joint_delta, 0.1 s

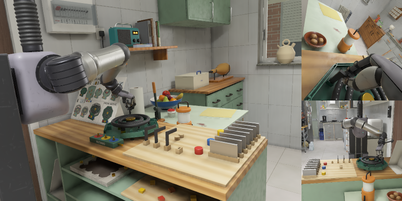R joints 103 -9 58 70 -103 -76 133, 559 113 108, 14 12 -98, 70 -72 1, 1, tips 13 32 105, 20 45 106, 5 46 105, -8 35 47. Torso joints 838. Base. Camera -287 -789 390, 74 65 -20, 65 -76 -8

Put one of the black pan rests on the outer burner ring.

R493497494498496505505499t502515495i498491497m500493497r500500501 B500500500
